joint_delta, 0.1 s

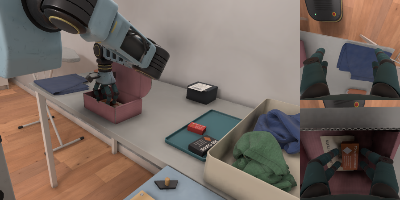R joints 57 16 -81 93 58 -91 -6, 410 0 41, 0 0 -100, 18 98 0, 49, tips 18 -33 131, 19 33 131, -19 32 131, -19 -32 131. L joints 41 87 -46 130 84 -87 -48, 359 330 166, 1 1 -100, 0 100 1, 112, tips 19 66 131, 19 -67 131, -19 -67 131, -19 66 131. Torso joints 708. Base. Camera -243 -605 404, 80 47 -38, 52 -85 5

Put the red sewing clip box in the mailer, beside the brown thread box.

R500500500500500500500506t500497500i500504500m500504500r500496500 Lt500500500i500500500m500500500r500500500 B500500500
